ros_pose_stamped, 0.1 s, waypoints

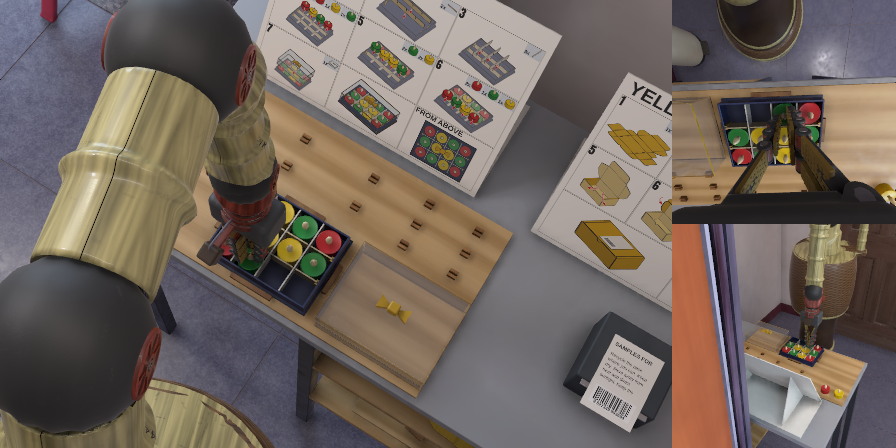R 450 -21 52, 0 0 -100, 34 94 0, 9. Camera 2 -177 1347, 37 3 -93, 20 -98 5
pose: {position: {x: 0.4502, y: -0.0210, z: 0.0520}, orientation: {x: 0.172, y: 0.985, z: -0.001, w: 0.002}}
gripper: {position: 0.0087}

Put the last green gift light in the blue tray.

pose: {position: {x: 0.4503, y: -0.0213, z: 0.0521}, orientation: {x: 0.173, y: 0.985, z: 0.002, w: 0.002}}
gripper: {position: 0.0149}
